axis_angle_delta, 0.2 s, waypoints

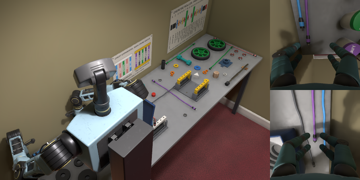R 507 -164 71, 0 4 -100, 99 -15 0, 24, tips 18 -20 131, 19 20 131, -19 20 131, -19 -20 131. L 528 245 70, 1 4 -100, -99 11 0, 75, tips 19 46 131, 19 -45 131, -19 -45 131, -19 45 131. Base. Camera -538 477 1447, 48 -55 -68, -76 -65 0

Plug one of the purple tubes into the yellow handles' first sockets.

right position: 0.0 0.0 -1.4; rotation: -0.01 0.10 0.99 0.5; index: 0.0 0.0 0.0; middle: 0.0 0.0 0.0; ring: 0.0 0.0 0.0
left position: -0.1 0.1 -1.4; gripper: 7.5; thumb: 0.0 0.0 0.0; index: 0.0 0.0 0.0; middle: 0.0 0.0 0.0; ring: 0.0 0.0 0.0
